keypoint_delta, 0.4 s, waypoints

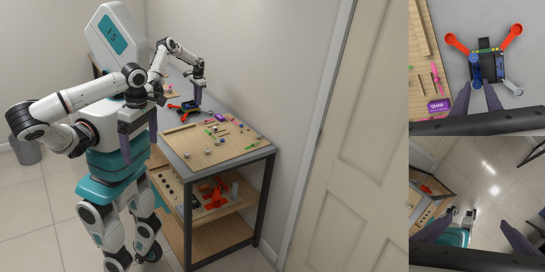R -187 617 864, 0 100 0, -46 0 -89, 128. L -13 936 1852, 1 100 0, -50 0 87, 32. Base. Camera 1020, 2 54 84, 100 -3 0

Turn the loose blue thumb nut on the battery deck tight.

R501499500 L500499500516501472484501528 B500500500
